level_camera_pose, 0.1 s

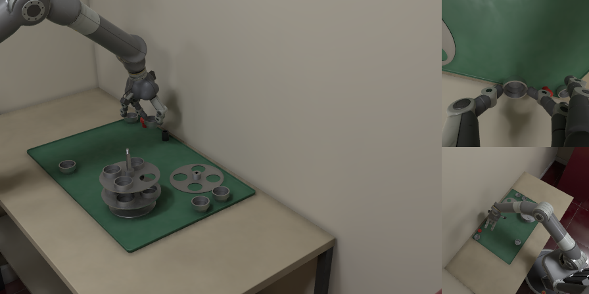R -241 872 1763, 15 96 24, -81 -2 58, 47, tips 0 -37 176, 30 104 172, 0 34 178, -30 106 172. Base. Camera 999, 0 49 87, 100 0 0
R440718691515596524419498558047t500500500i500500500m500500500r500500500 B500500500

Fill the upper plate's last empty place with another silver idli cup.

R441714679518596521429498570032t500516496i500494503m500477494r500503498
